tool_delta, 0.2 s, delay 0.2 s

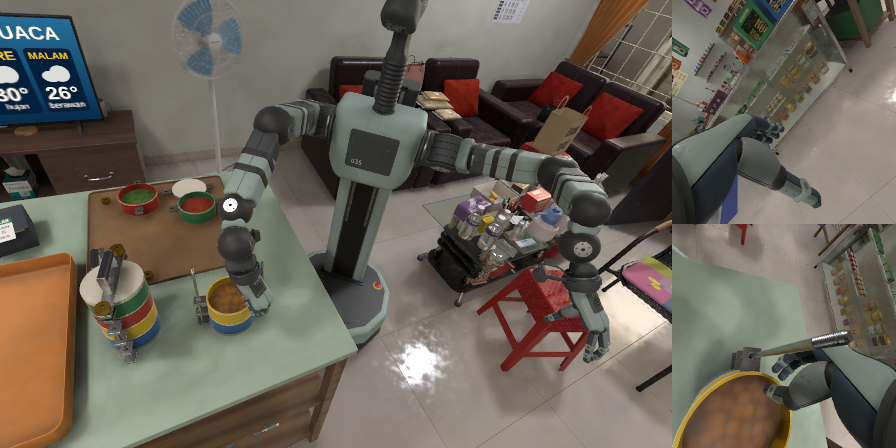R -94 714 467, -32 93 15, 83 35 -44, 15, tips 14 24 104, 21 51 104, 6 51 105, -8 35 49. L 584 584 367, 1 100 -5, -44 5 90, 81, tips 13 10 103, 18 -89 104, 3 -89 105, -11 -90 102. Base. Camera 810, 10 67 73, 99 -15 0

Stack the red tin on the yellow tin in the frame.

R498473428500500500514t499494500i499509501m500509501r500499505 L500500500500500500500 B500500500
